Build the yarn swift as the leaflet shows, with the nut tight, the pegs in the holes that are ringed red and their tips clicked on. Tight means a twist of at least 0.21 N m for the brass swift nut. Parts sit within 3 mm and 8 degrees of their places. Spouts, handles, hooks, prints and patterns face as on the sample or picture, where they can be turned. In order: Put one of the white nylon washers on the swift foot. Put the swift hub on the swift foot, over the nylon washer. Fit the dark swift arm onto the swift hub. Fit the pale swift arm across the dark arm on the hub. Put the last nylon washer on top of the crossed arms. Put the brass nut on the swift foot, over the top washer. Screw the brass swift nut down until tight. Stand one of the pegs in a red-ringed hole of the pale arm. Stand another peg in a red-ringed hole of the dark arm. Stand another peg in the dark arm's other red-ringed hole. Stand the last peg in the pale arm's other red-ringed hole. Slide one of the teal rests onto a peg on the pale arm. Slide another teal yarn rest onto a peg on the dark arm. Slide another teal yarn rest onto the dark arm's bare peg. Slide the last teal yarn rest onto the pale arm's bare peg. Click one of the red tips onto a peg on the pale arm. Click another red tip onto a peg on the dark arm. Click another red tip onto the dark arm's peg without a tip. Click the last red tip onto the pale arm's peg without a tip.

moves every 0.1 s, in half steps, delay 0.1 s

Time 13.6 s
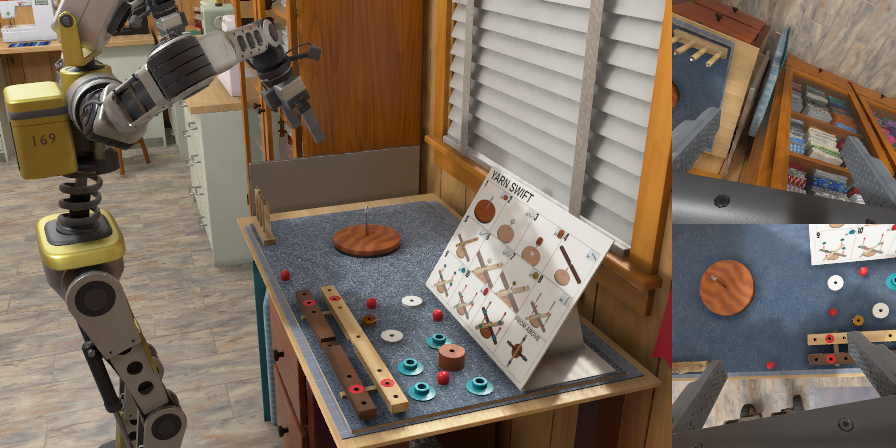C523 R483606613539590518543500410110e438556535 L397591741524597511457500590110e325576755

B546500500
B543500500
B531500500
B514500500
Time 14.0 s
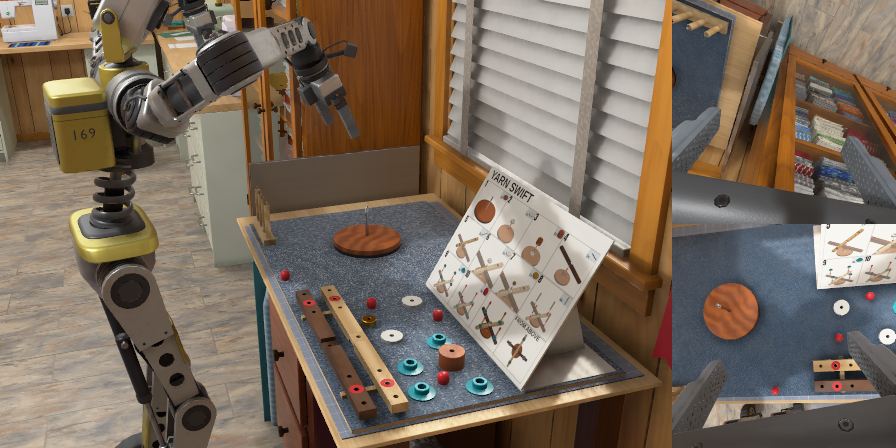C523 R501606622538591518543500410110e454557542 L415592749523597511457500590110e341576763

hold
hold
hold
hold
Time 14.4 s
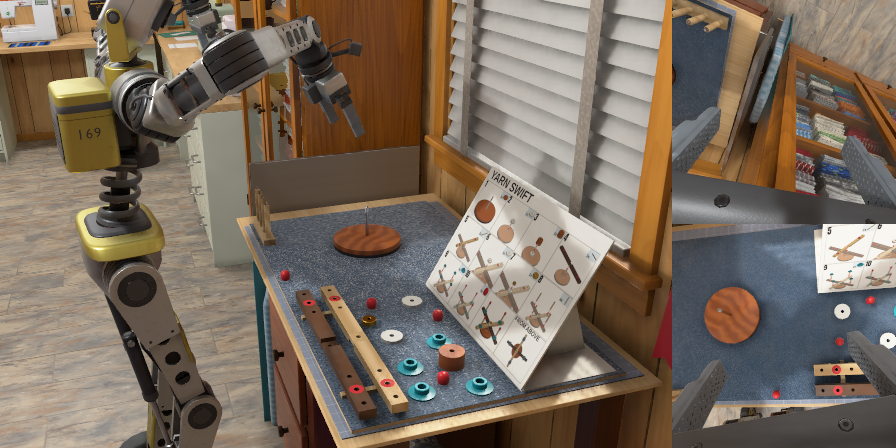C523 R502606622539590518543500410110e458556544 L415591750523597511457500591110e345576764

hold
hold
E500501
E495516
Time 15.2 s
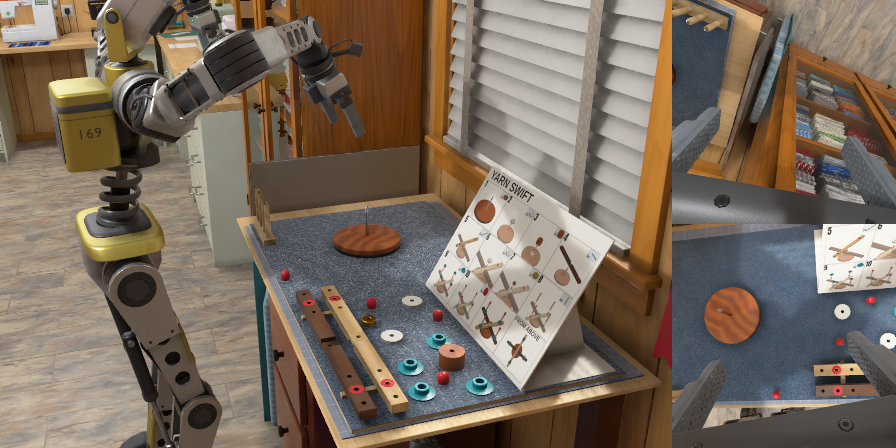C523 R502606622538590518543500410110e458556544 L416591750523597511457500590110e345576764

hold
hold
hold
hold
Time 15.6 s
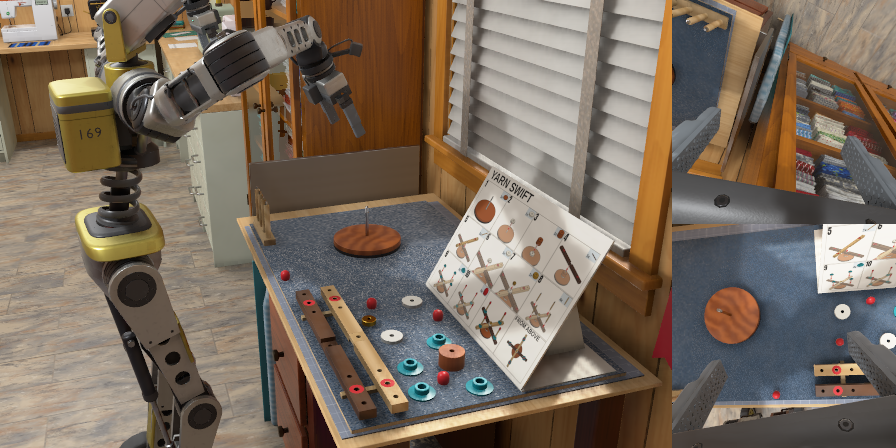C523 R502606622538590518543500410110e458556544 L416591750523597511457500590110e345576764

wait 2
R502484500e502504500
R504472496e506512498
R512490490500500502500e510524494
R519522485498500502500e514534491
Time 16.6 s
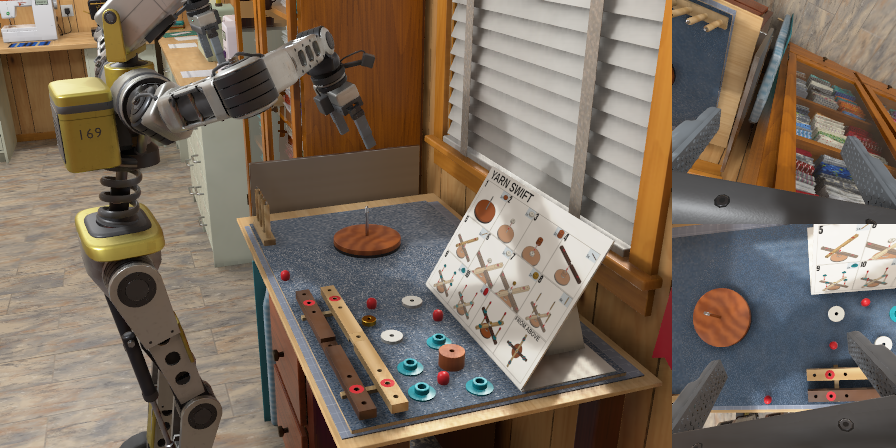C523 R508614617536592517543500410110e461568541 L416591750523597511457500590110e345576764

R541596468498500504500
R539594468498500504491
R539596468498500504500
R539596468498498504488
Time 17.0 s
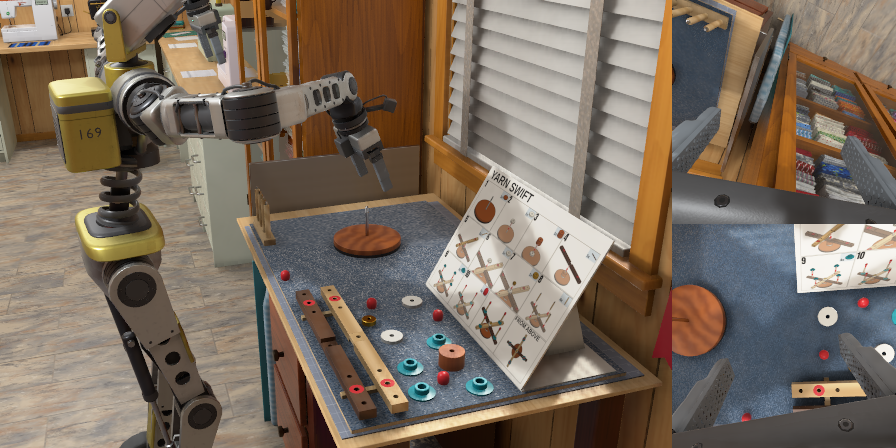C523 R517635610533593516543500410096e463578539 L416591750523597511457500590110e345576764

R539594468498498504500e514530509
R541594468498500504486e516534511
R539594470498500504500e523526521
R539594470498500502486
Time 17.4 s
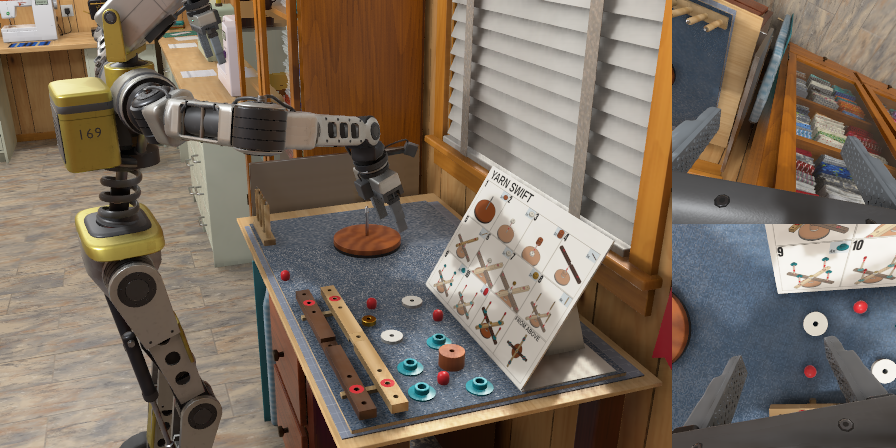C523 R526656603529594515544501410070e466584541 L416591750523597511457500590110e345576764

R539594470498500502500
R535592472498500504500
R525578481
R512558491
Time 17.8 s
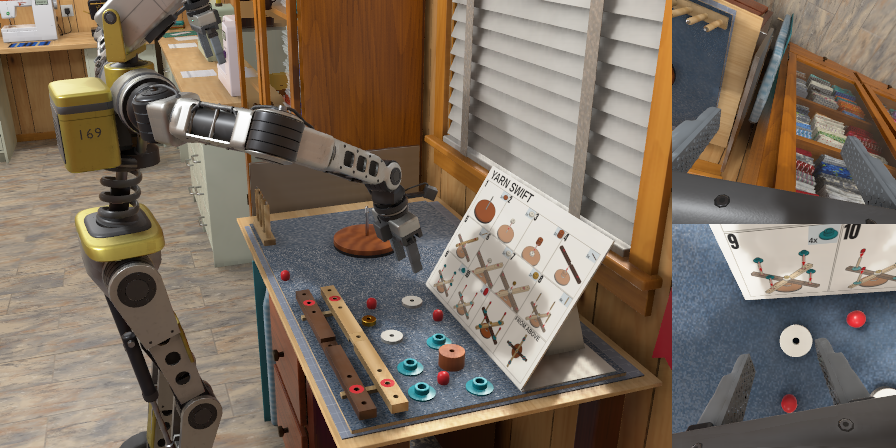C523 R534676597526596513544500410056e472589548 L416591750523597511457500590110e345576764

R504530498e504518508
R502510498500500500497e500514500
R500500498500500500497e498502498
hold
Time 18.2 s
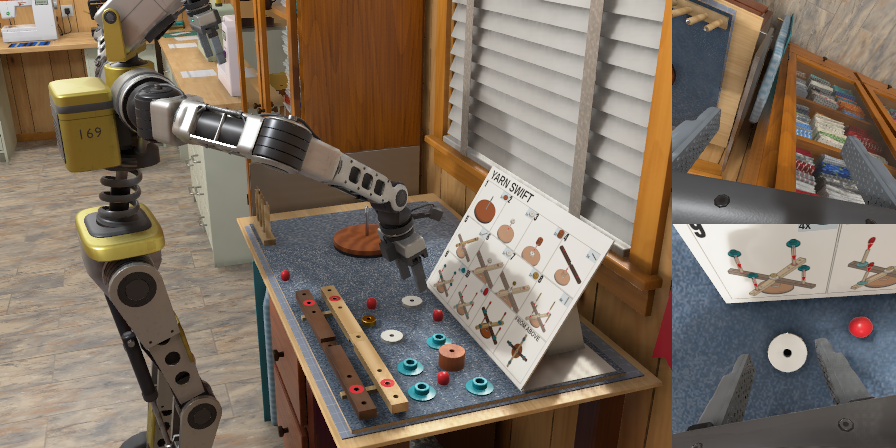C523 R535685596526596513544501410053e473593550 L416592750523597511457500590110e345576764

hold
hold
hold
R500516502
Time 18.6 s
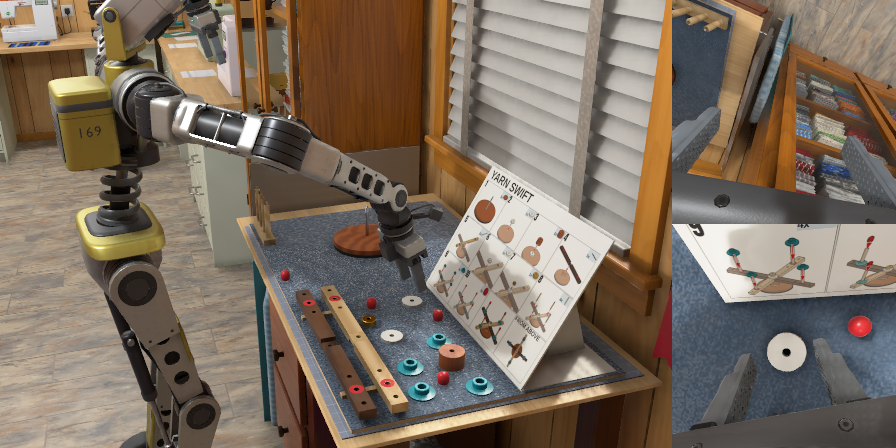C523 R535684596526596513544501410053e473593550 L416592750523597511457500591110e344576764

R500532502
R500538502
R500534502
R500532502
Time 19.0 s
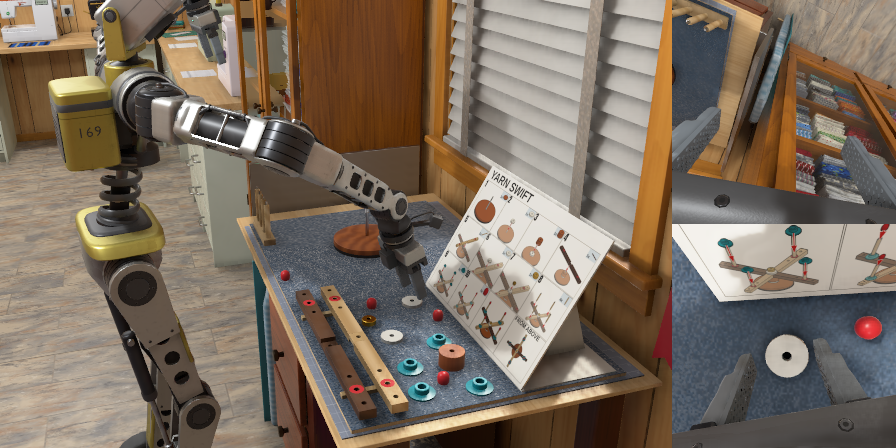C523 R535690596526596513544501410053e475595552 L416591750523597511457500590110e344576764

R500528500
R500516500
R500506500
hold
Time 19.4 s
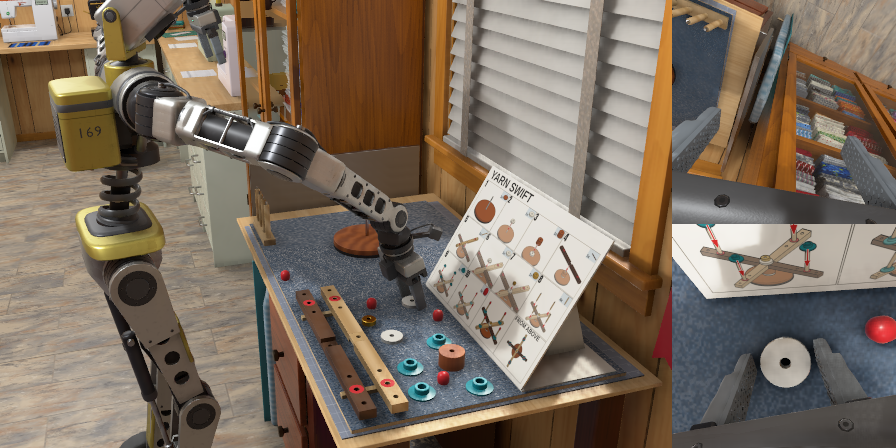C523 R535695596526596513544500410053e476598555 L416591750523597511457500590110e344576764

R500502500500500500460
R500502500500500500460
R500502502500500500460
R500502502500500500490
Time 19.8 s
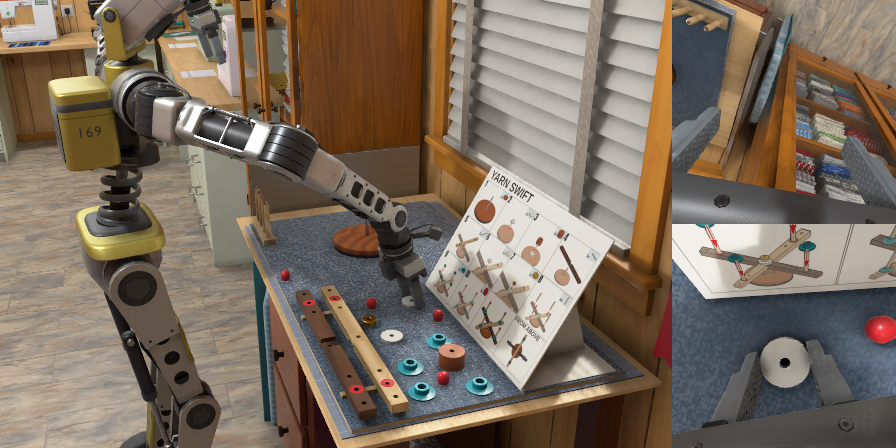C523 R535695596526596513544500410041e476598555 L416591750523597511457500591110e344576764

R500502502500500500490
R500502502500500500490
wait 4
R498478504
R497456512
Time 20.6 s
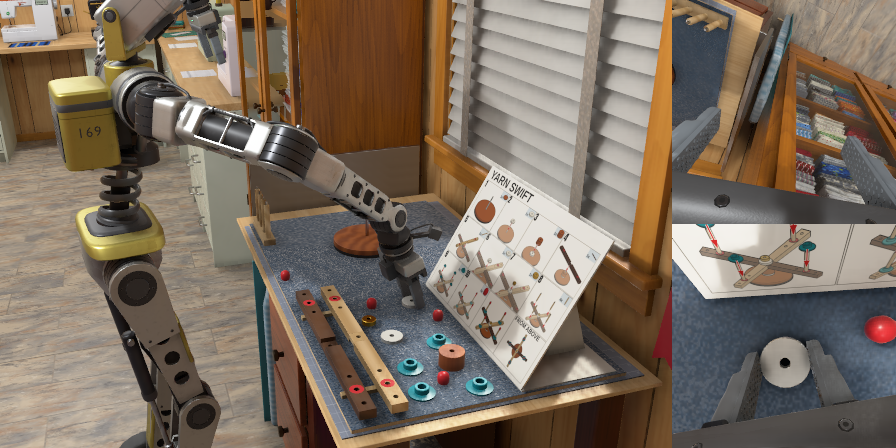C523 R535695596526596513544500410041e476598555 L416591750523597511457500590110e344576764

R489442532500498500500
R478442559500494500500
R471450581500492500500
R466464594500492502500e521480531
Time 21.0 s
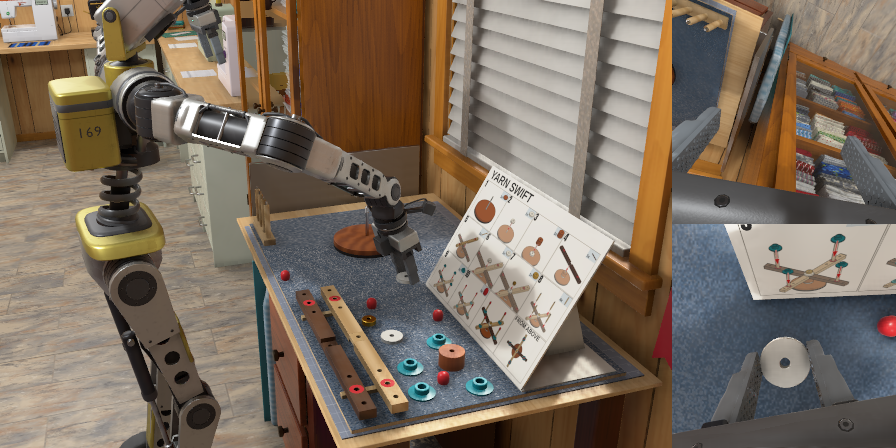C523 R532683605527595514546500411041e475593553 L416591750523597511457500590110e344576764

R464470600500492502500
R462470600500492500500
R462468600500490500500
R464470600500490500500
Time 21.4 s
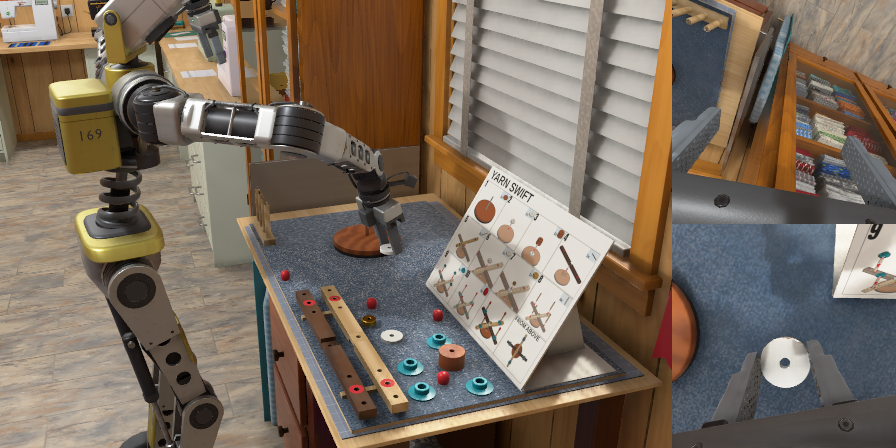C523 R524676627525596515552500414041e480590561 L416591750523597511457500590110e345576764

R464470602502492500500
R462472600502492500500e521484567
R464470598500492500500
R466470598500492502500
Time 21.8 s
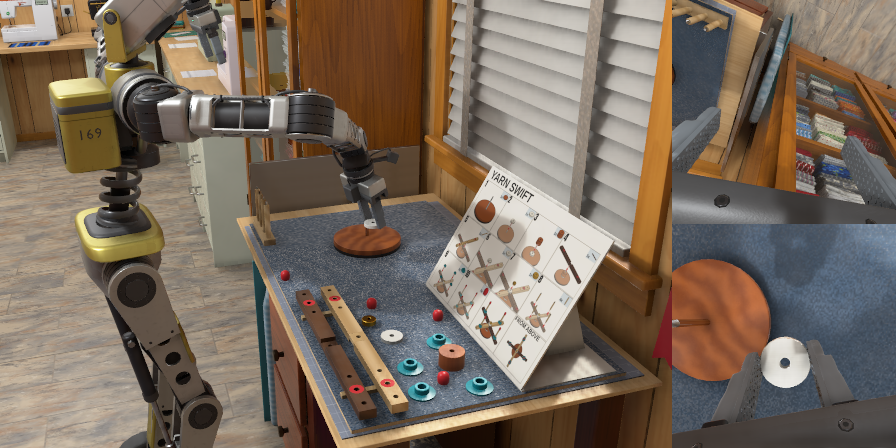C523 R516669648524596517557500418041e485588574 L416591750523597511457500590110e345576764

R466472594500492502500
R469478581500492500500
R480494557
R489510530502498500500
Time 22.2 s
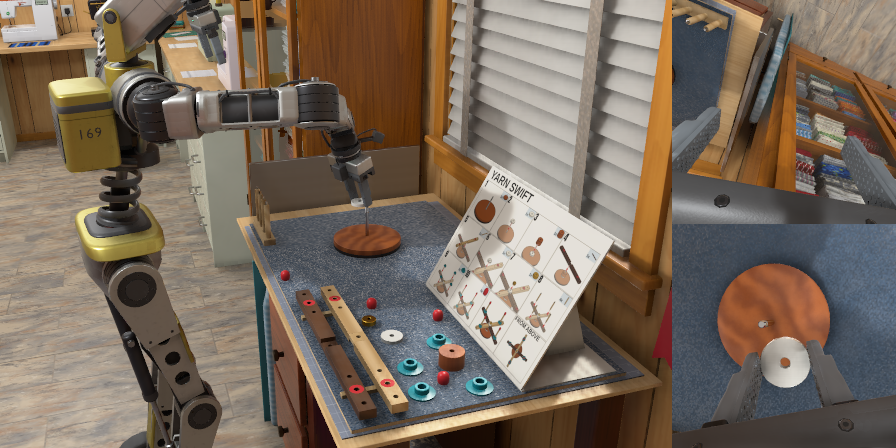C523 R509664667523596518562500421041e487586589 L416592750523597511457500590110e345576764

R496512510502498500500
hold
hold
hold
R510502510
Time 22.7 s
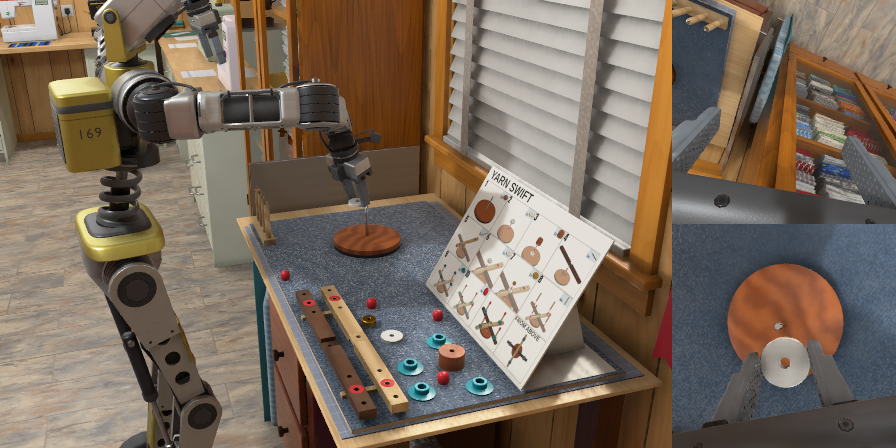C523 R509666670523596519562501422041e487587593 L416591750523597511457500590110e345576764

R521506519
R525508523
R523508521
R517510515
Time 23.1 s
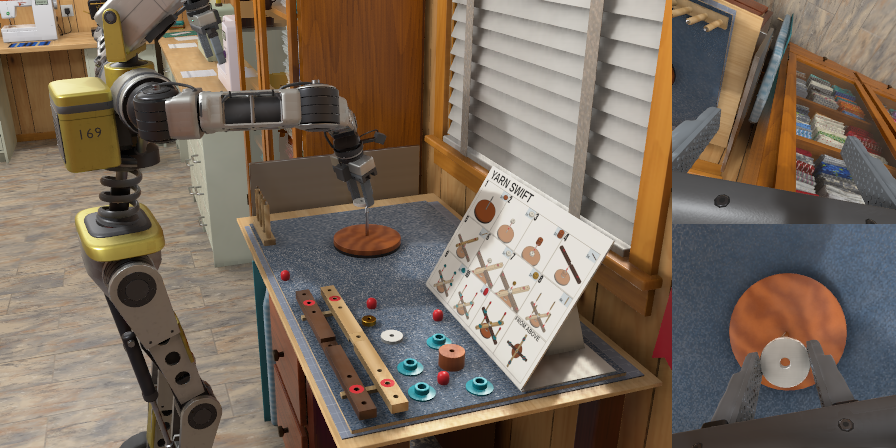C523 R512667673523596519562500422041e487589596 L416591750523597511457500590110e345576764

R508516508
R502518502
R500518500
R500512500
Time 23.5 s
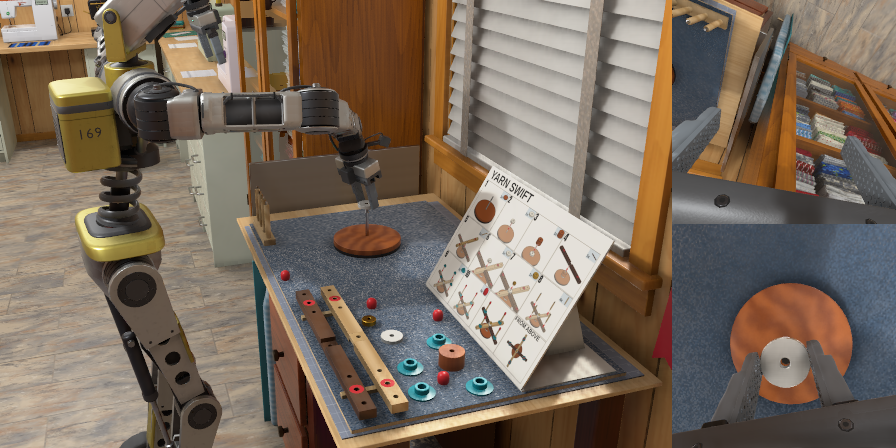C523 R514670675523596519562501422041e487591599 L416591750523597511457500590110e345576764

hold
hold
hold
R502504500
R502510500
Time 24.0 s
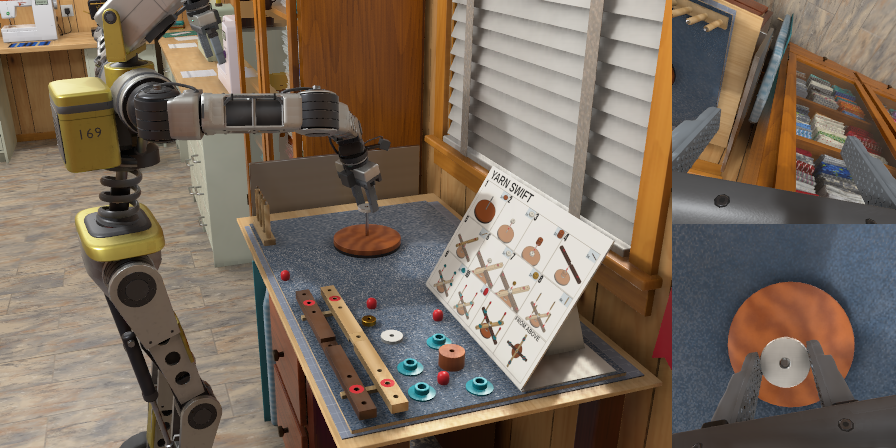C523 R514672675523596519562501422041e487592600 L416591750523597511457500590110e345576764

R500516500
R500514500
R500508500
hold
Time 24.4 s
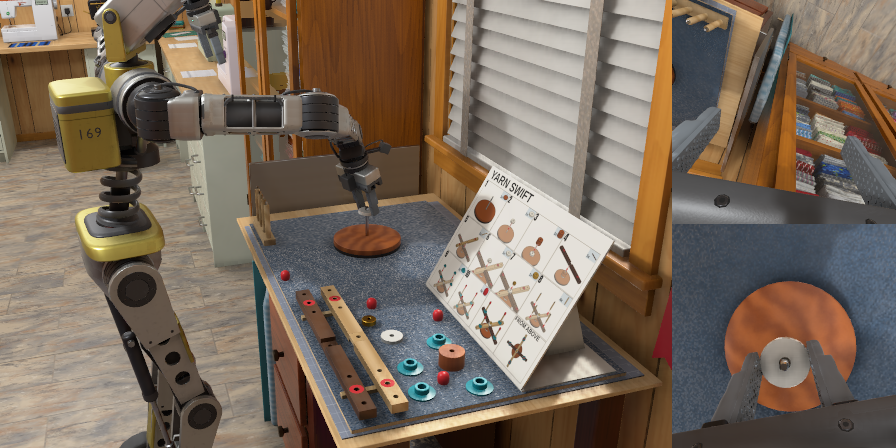C523 R515674675523596519562501422041e487593600 L415591750523597511457500590110e345576764

hold
R496504500e500494504
R494502500
R494502498
R498498496
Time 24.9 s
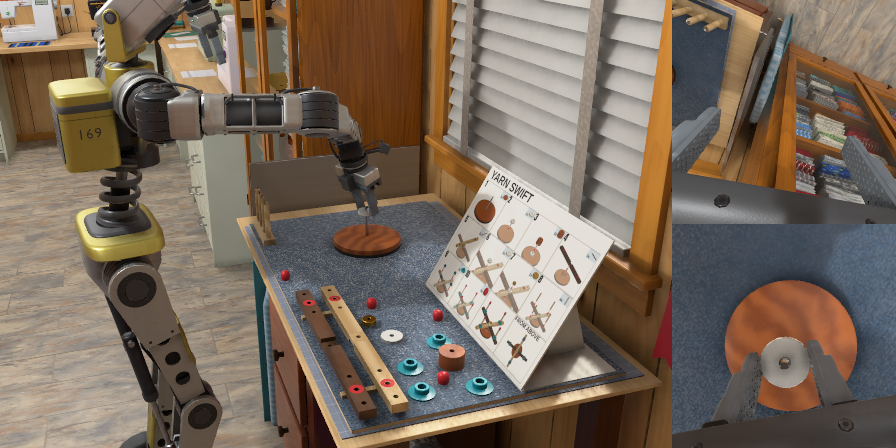C523 R514674675523595519562500422041e487592600 L416592750523597511457500590110e345576764

R500498496
R504498496
R504500498
R504500502
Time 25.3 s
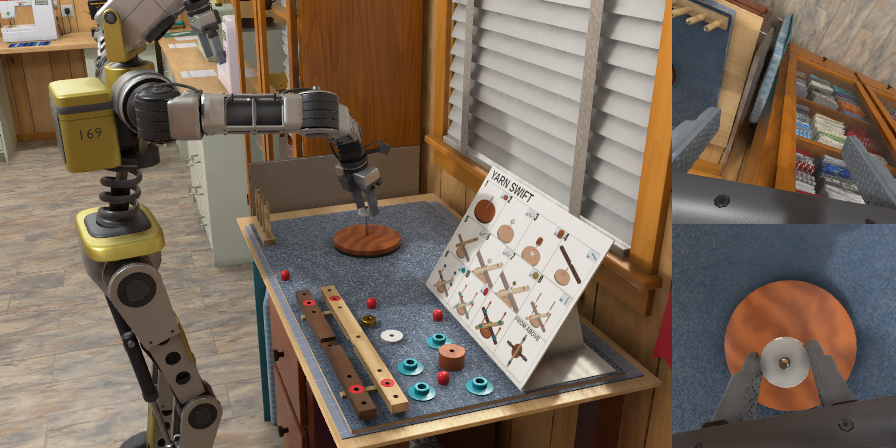C523 R514674675523596519563501422041e487592600 L416591750523597511457500590110e345576764

hold
R500500504
R498498504
hold
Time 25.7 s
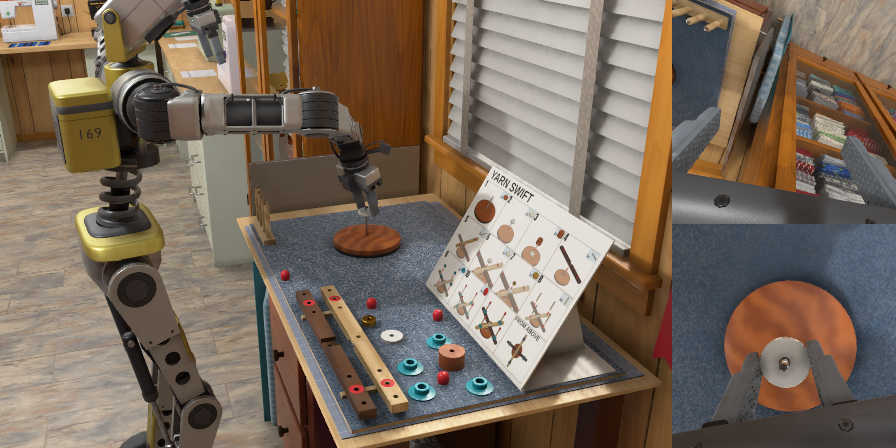C523 R515674675523596519562501422041e487593601 L416591750523597511457500591110e345576764

R496500500500500500500
hold
R498502498
R500504498
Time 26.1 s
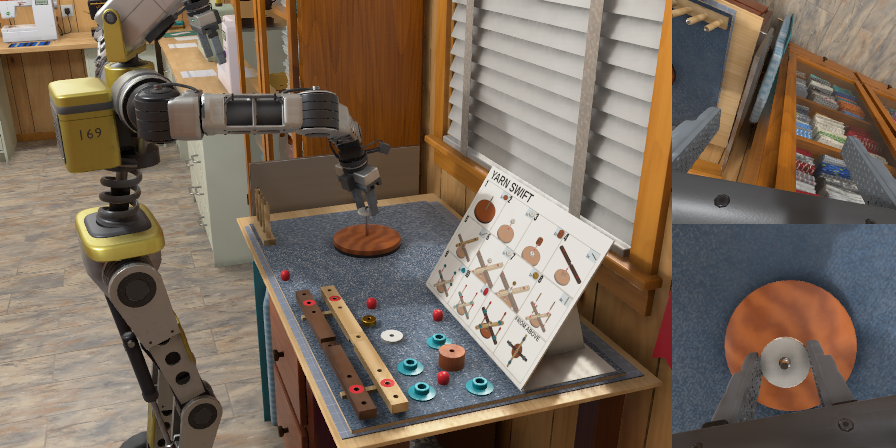C523 R514674675523596518562500422041e487592601 L416591750523597511457500591110e345576764

hold
R500502500
hold
hold
R500512500
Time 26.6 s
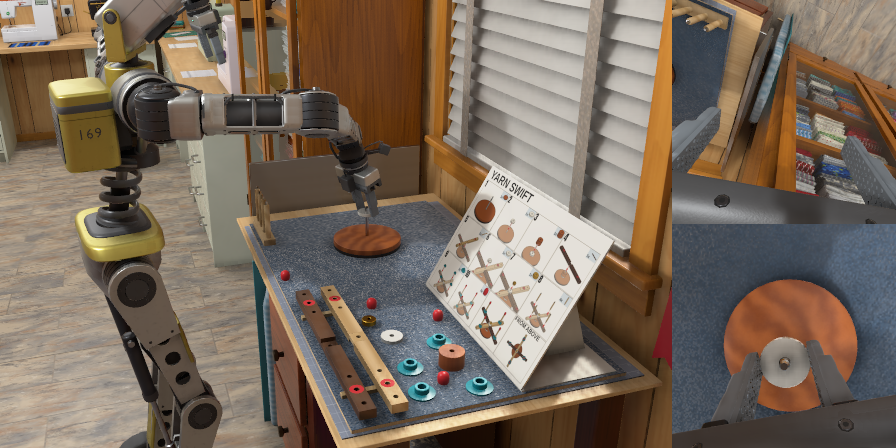C523 R514675675523596518562500422041e487593601 L416591750523597511457500590110e345576764

R500526500
R502534500
R502536500
R500538500
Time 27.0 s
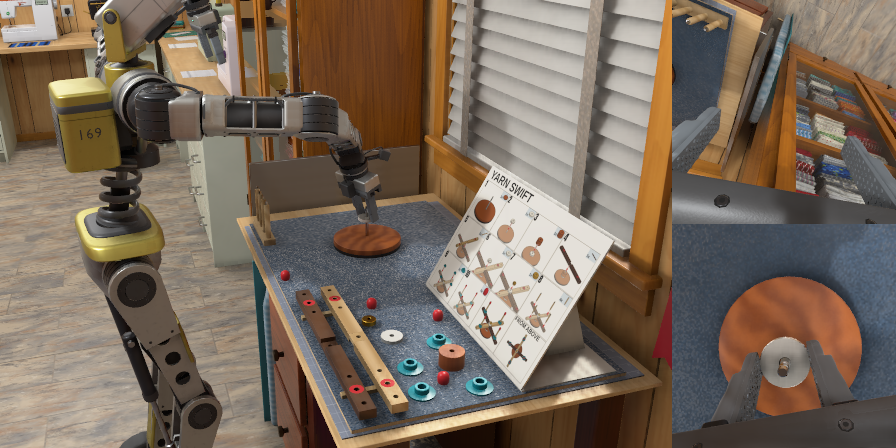C523 R514679675523596518562500422041e486595602 L416591750523597511457500590110e345576764

R500538500
R500534500
R500528498
R500516498
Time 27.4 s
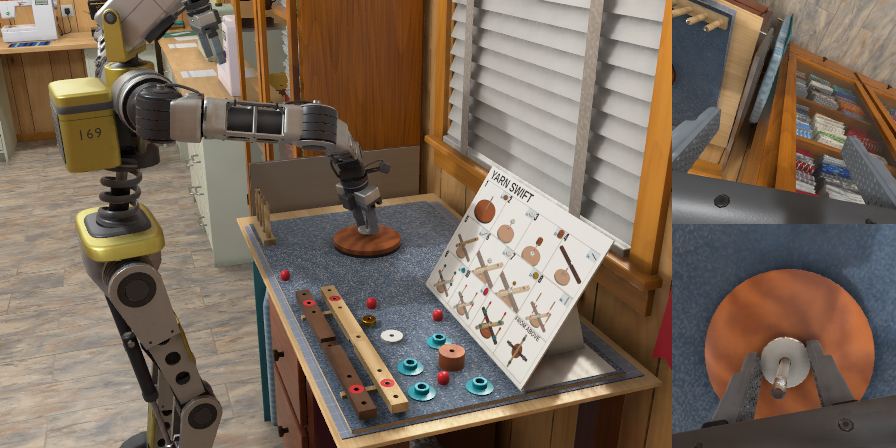C523 R515687675523596518562500422041e486600603 L416591750523597511457500590110e345576764

hold
R500500500
hold
R500500500500500500512
hold
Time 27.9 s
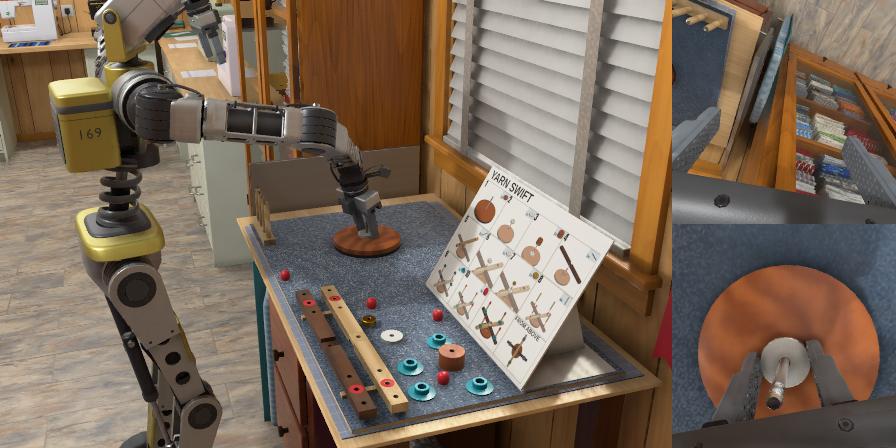C523 R515689675523596518562500422041e485602604 L416591750523597511457500590110e345576764

hold
hold
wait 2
R500478498
R500452494
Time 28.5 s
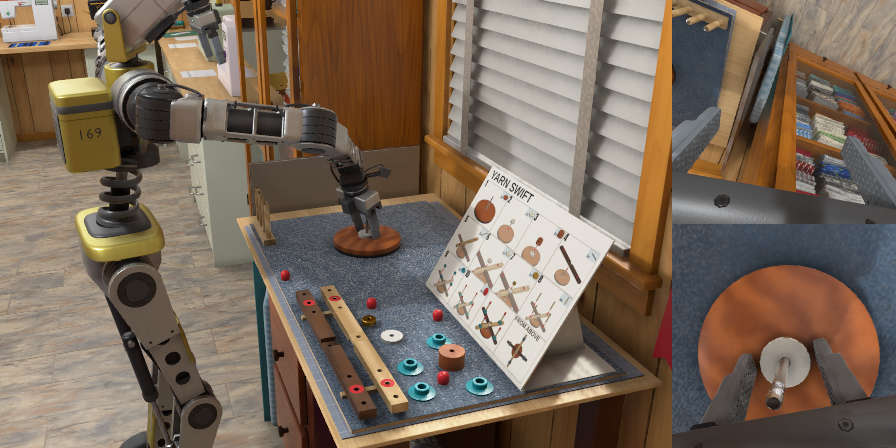C523 R514689675523596518562500422053e485602604 L416591750523597511457500590110e345576764

R497432476
R492430452
R489450424500502500500e505452422
R486474405
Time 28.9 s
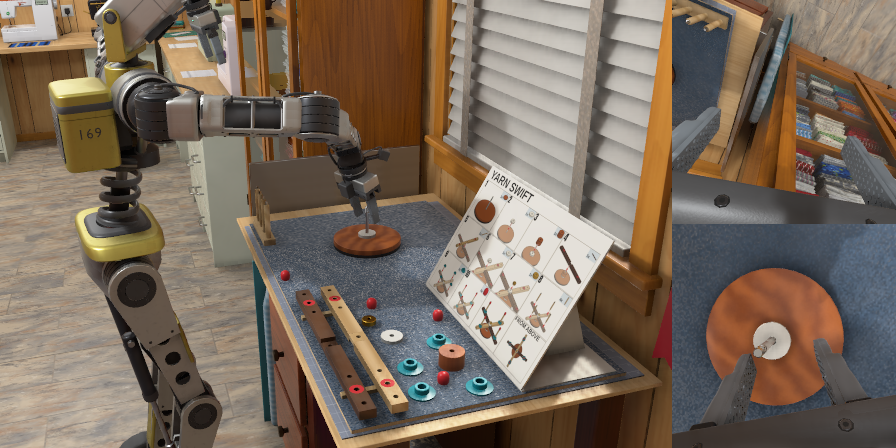C523 R513675667523595519562500422053e487593595 L416592750523597511457500591110e345576764

R485492393500502500500
R483498389500504500500
R483500391
R485502391498504500500
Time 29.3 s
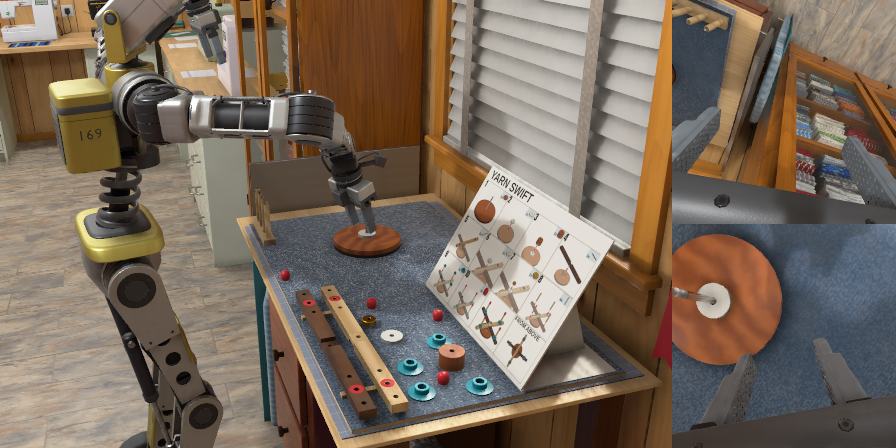C523 R510673644524595519560500420053e485588574 L416591750523597511457500591110e345576764

R489502390e456492404
R495502390500506500500
R501500392500508498500
R507500390500510498500e434516415
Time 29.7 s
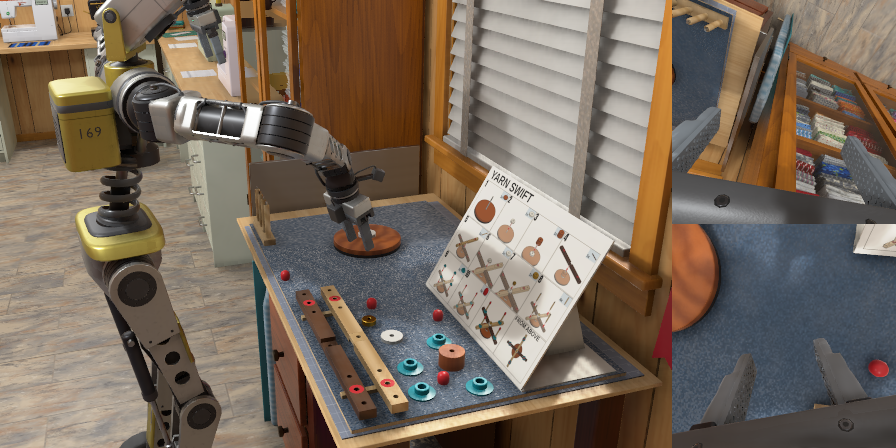C523 R508673620525595518557500418053e475587552 L416591750523597511457500591110e344576764

R517500391500512498500
R523500391500514498500
R529500393502514496500
R538500394502516496503
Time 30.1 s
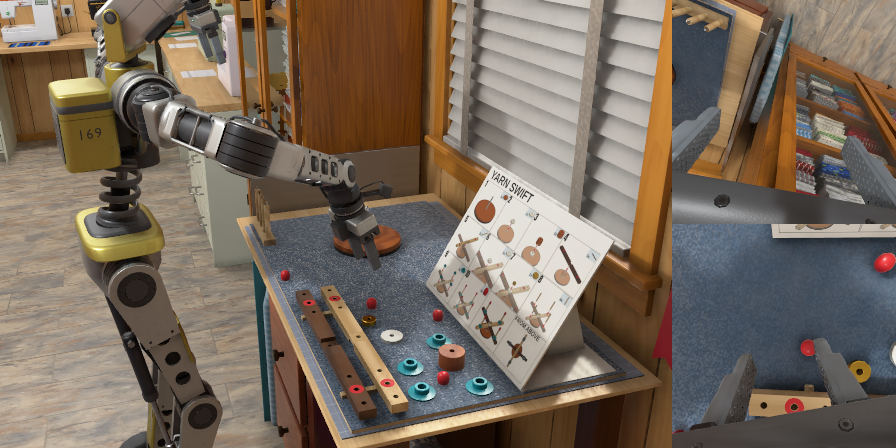C523 R512673596528595516549499413053e460590536 L416591750523597511457500590110e345576764

R544500398500520496500
R550500402500522496500
R556500404502522496500
R562500405502522496500
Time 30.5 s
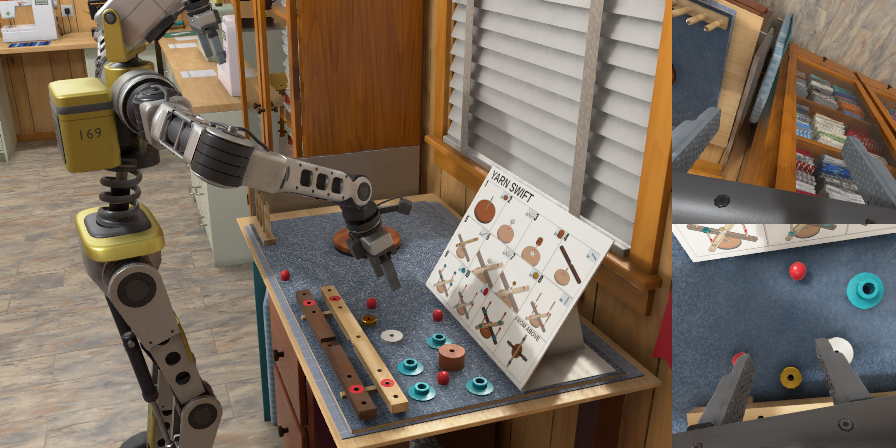C523 R522673574533593512536499407056e451591529 L416591750523597511457500591110e345576764

R564500407502524494500
R564498409502524494503
R564498407502524494500
R562502409500524496500
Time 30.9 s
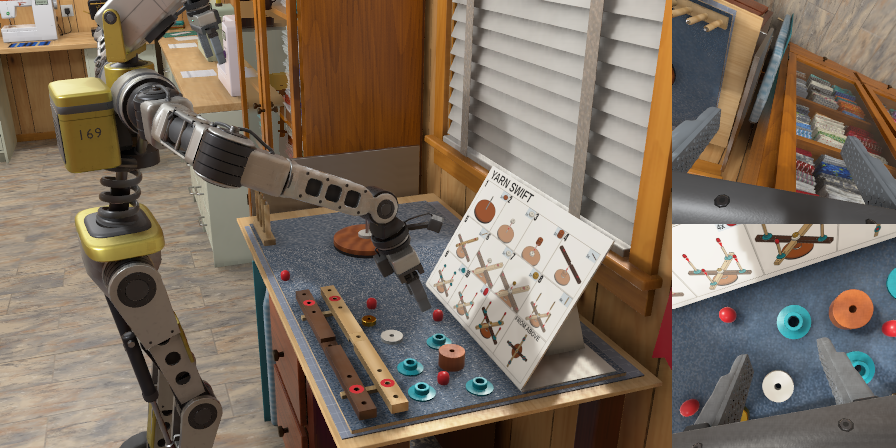C523 R536673554538592508519500402059e452592530 L416591750523597511457500590110e345576764

R555514422500522496500e537500524
R545528436500516496500e543504532
R528538459500510496500
R511546482
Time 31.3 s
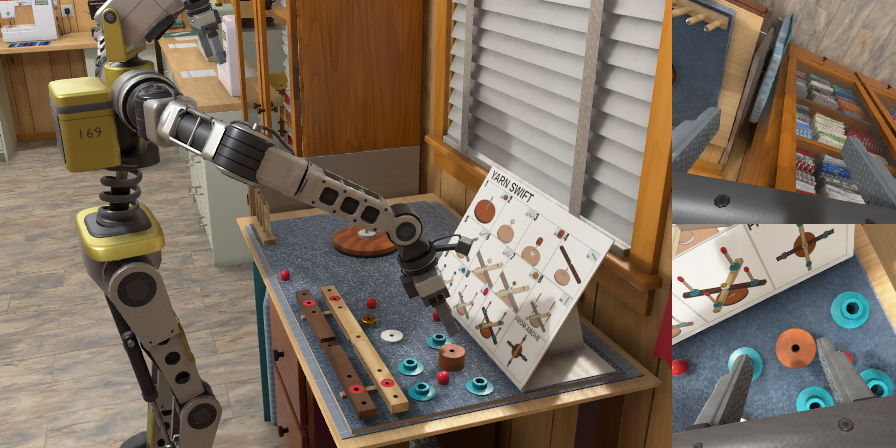C523 R547677538542591502505500400059e459592535 L416591750523597511457500590110e345576764

R504530494
hold
hold
R498502502
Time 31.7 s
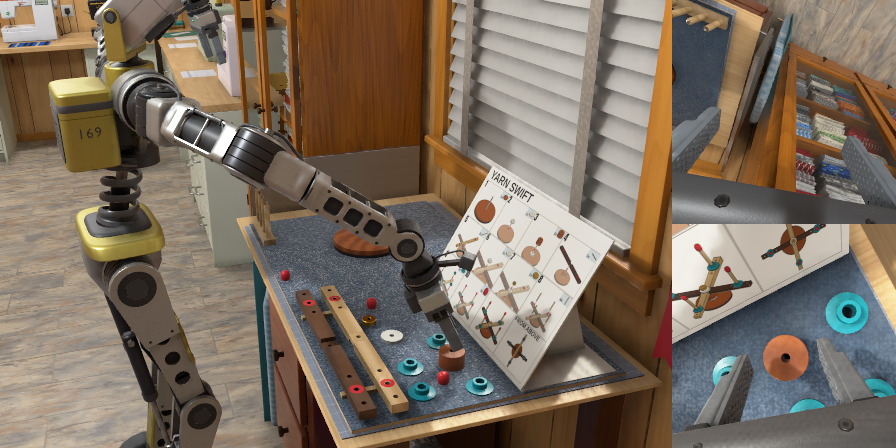C523 R548682537542591502504500400059e463595538 L416591750523597511457500590110e344576764

R498504500500502500500
R500518502
R500532502
R500538504
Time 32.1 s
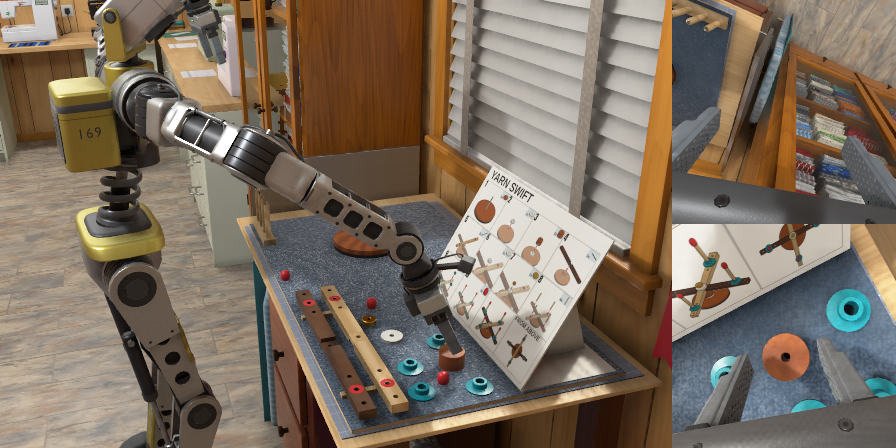C523 R547685537542591502504500400059e463595539 L416591750523597511457500590110e345576764

R500536500
R502532502
R500528500
R500518500
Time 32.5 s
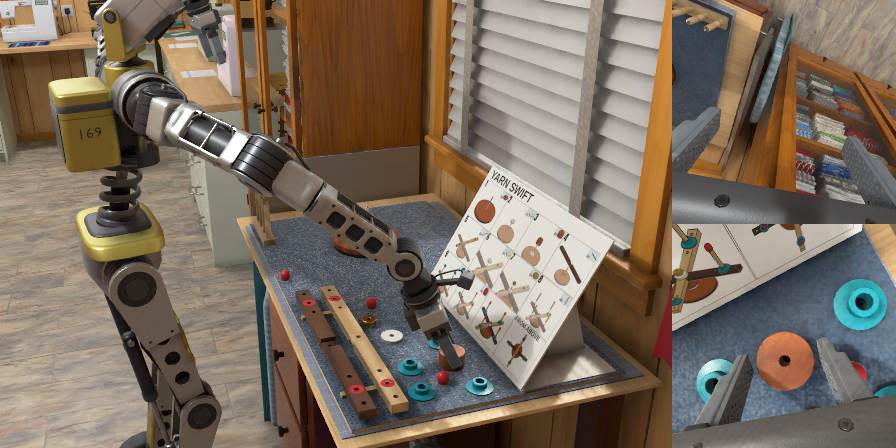C523 R548692538542591502504500400059e466599542 L416591750523597511457500590110e345576764

hold
hold
R500500500500500500460
R500500500500500500460
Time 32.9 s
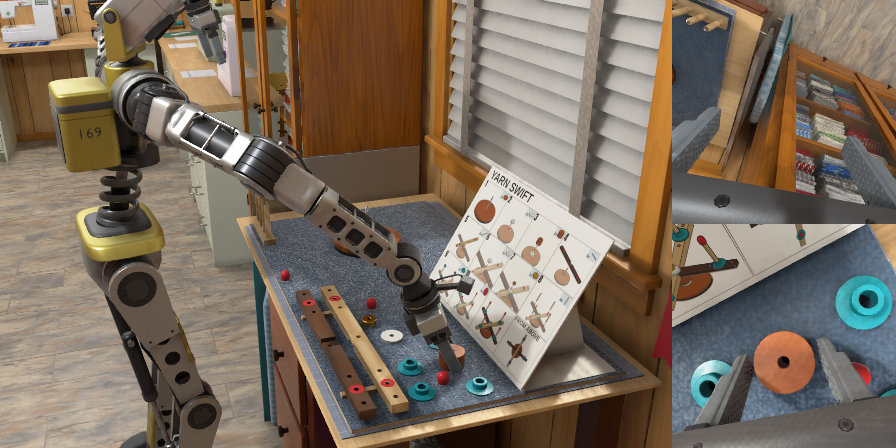C523 R548694537542591502504500400059e467601543 L416591750523597511457500590110e345576764

R500500500500500500460
R500500500500500500490
R500500500500500500490
R500500500500500500490
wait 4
R498480502
R496458508
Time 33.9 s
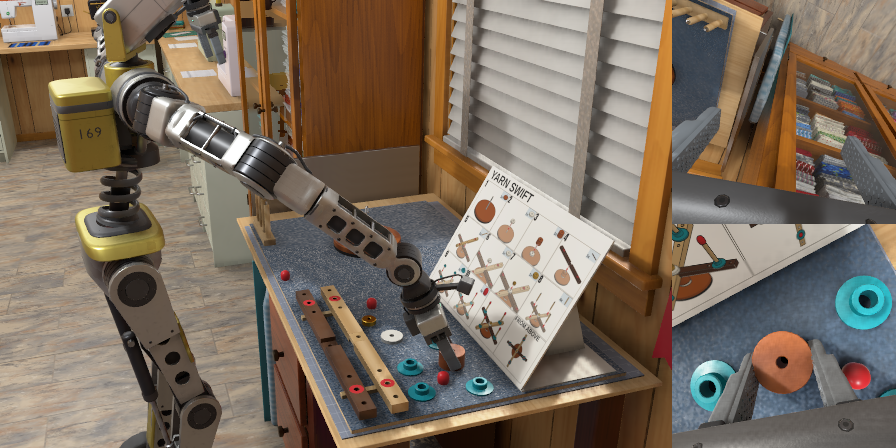C523 R548694537542591502503500400044e467601543 L416591750523597511457500590110e345576764

R489448528500498500500
R484448551
R477462573500496500500
R472476589
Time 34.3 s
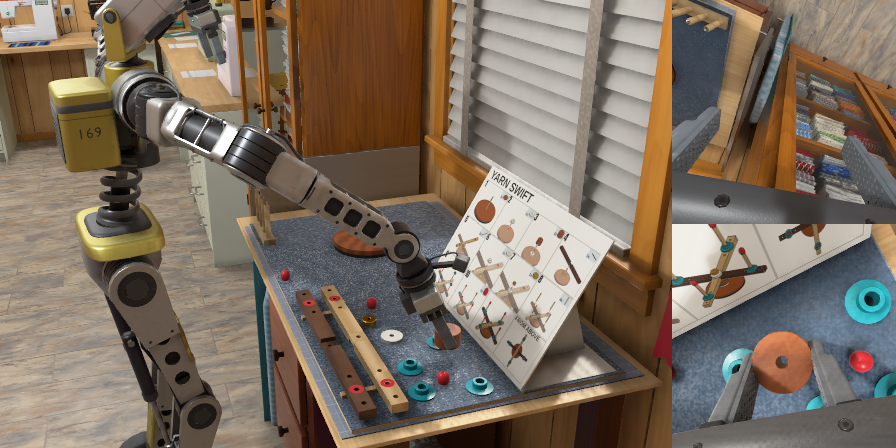C523 R545684543542591502504500400044e462594538 L416591750523597511457500590110e345576764

R468484597500496500500e490500492
R468484597500496500500
R468484595500496500500
R472482599502496500500
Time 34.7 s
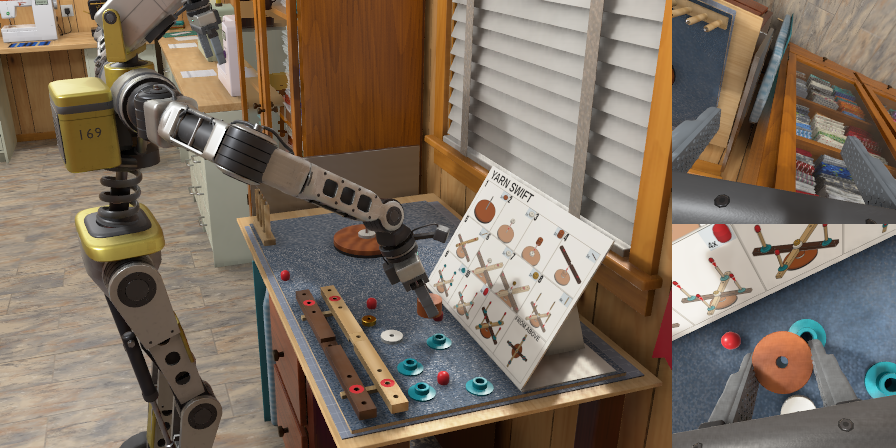C523 R539679564542591503508499400044e460592536 L416592750523597511457500590110e345576764

R470484599502496502500
R468484597500496502500
R468486595500496500500
R470486597500496500500
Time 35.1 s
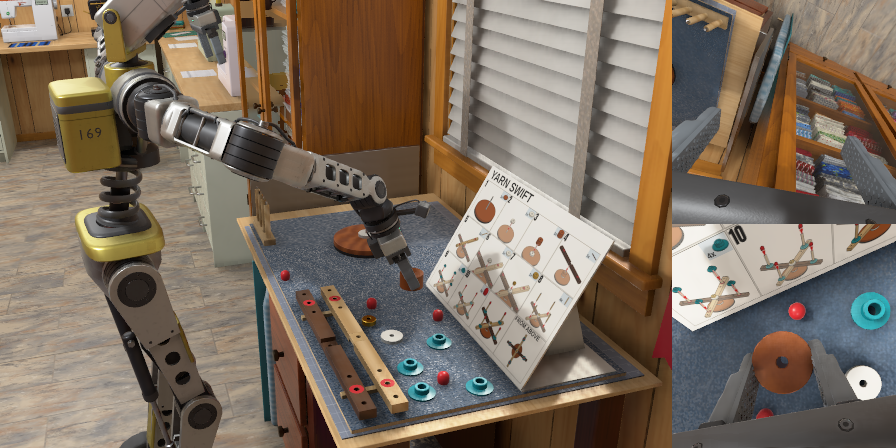C523 R532676585542591504511500401044e463592538 L416591750523597511457500590110e345576764

R470486597500496500500e536494537
R470484597500494500500e538492542
R468482597e538492546
R468484597500496502500
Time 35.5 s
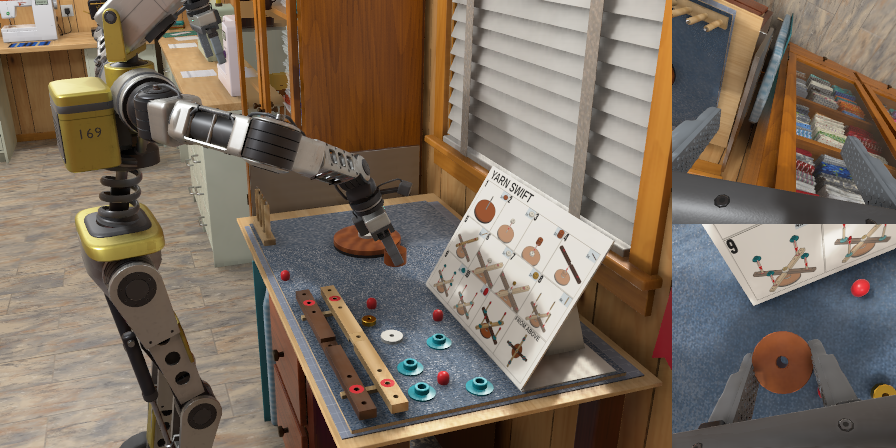C523 R526672606542590506514500401044e470591546 L416591750523597511457500590110e345576764

R468484597500496500500
R468486597500496500500
R468484597502496500500
R470484597502494500500e533492577
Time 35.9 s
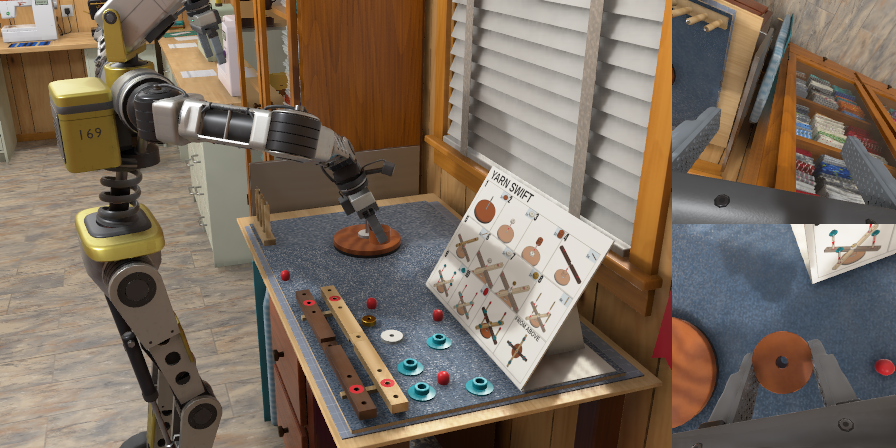C523 R519669627542591507517500401044e479591559 L416591750523597511457500590110e345576764

R470484595
R470482595500496500500
R468484597500496502500
R468484595500496500500
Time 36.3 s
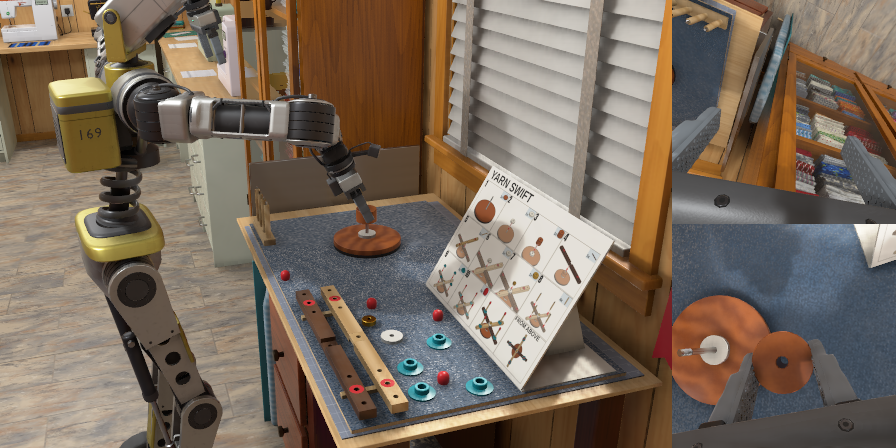C523 R512665648542590509520500402044e485590576 L416591750523597511457500590110e345576764

R472484589500496500500
R475490579500496500500e503496574
R482504553
R491514528
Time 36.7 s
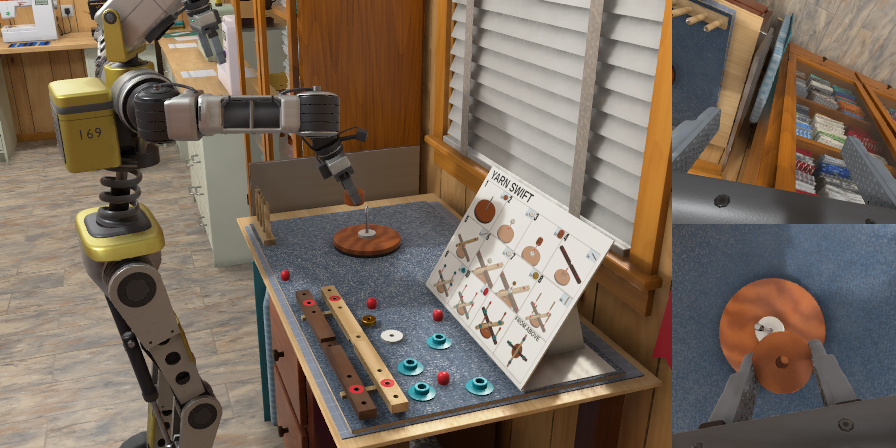C523 R506662668541591509523500403044e487590594 L416591750523597511457500590110e345576764

R496514510
hold
hold
hold
